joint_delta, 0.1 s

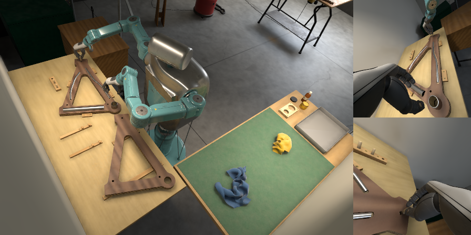R joints 104 111 -108 103 56 -49 45, 347 -659 69, 0 -5 -100, 77 -63 3, 0, tips 15 41 124, 21 57 125, 3 53 125. L joints 102 -6 -87 108 60 -77 69, 335 -175 172, 0 1 -100, -65 76 0, 48, tips 15 -15 124, 21 -78 125, 4 -79 125. Torso joints 289. Base. Camera 750 742 1275, -46 -41 -79, -80 58 16

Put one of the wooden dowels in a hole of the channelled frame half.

R499497504488529500481500t501509496i499492497m500498499 L500500500500500500500501t500500500i500500500m500500500 B500500500
